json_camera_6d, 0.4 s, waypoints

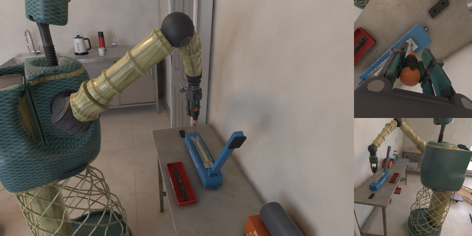R 95 -32 1407, 1 88 48, 70 -35 63, 31. Base. Camera 884, 0 -88 -47
{"arm": {"position": [0.095, -0.032, 1.407], "rotation": [-0.715, -0.329, 0.616, 0.699, -0.347, 0.625], "gripper": 0.031}, "base": [0.000, 0.000, 0.000]}

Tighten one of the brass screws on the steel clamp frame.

{"arm": {"position": [0.094, -0.039, 1.401], "rotation": [-0.737, -0.320, 0.595, 0.676, -0.358, 0.644], "gripper": 0.000}, "base": [0.000, 0.000, 0.000]}
